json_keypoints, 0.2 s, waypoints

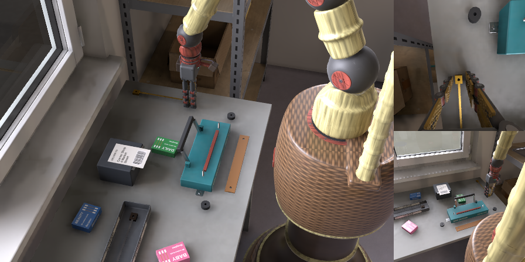R 508 -269 772, 0 1 -100, 9 100 1, 34. Camera 233 1126 2098, 13 -68 -72, -99 -17 -1
{"arm": {"points": [508.6, -270.0, 892.1, 505.8, -296.3, 771.9, 510.8, -242.1, 772.3]}}

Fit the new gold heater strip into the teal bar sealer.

{"arm": {"points": [508.7, -269.9, 891.9, 506.9, -285.3, 771.8, 509.9, -253.0, 772.0]}}
